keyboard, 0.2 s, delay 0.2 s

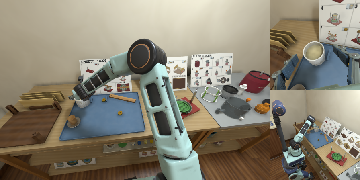R -374 499 557, -47 63 62, 80 1 60, 113. Base. Head -7 40. Camera 631, 0 64 77, 100 0 0

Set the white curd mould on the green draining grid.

-
